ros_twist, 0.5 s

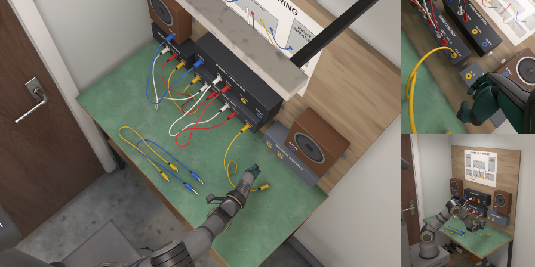R 613 -22 81, 66 2 -75, 72 24 65, 9, tips 14 24 90, 14 55 92, 5 37 62. Base. Camera 158 -264 1593, 26 29 -92, 74 -67 0

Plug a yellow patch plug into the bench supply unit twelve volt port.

twist: {linear: {x: -0.008, y: -0.008, z: -0.008}, angular: {x: 0.41, y: 0.15, z: -0.58}}
gripper: {position: 0.009}
thumb: {thumb_x: 0.000, thumb_y: 0.000, thumb_z: 0.000}
index: {index_x: 0.000, index_y: 0.000, index_z: 0.000}
middle: {middle_x: 0.000, middle_y: 0.000, middle_z: 0.000}
cmd_vel: {linear: {x: 0.000, y: 0.000}, angular: {z: 0.000}}
